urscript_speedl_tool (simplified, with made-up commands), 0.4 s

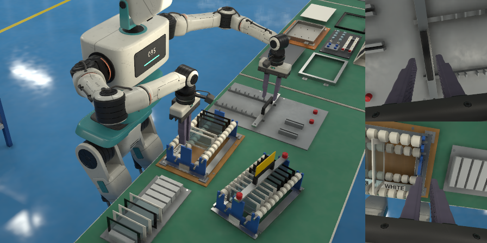R 31 955 1186, 1 100 1, -50 1 -86, 15. L 410 1026 1589, 0 100 0, -86 0 51, 37. Base. Camera 1116, 2 60 80, 100 -3 0

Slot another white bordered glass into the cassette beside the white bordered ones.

right: speedl(in_tool([0.000, 0.236, 0.024, 0.00, 0.00, 0.00]), a=5)
right: rq_move(225)
left: speedl(in_tool([0.000, 0.000, 0.000, 0.00, 0.00, 0.00]), a=5)
left: rq_move(181)
set_base([0.000, 0.000, 0.000])
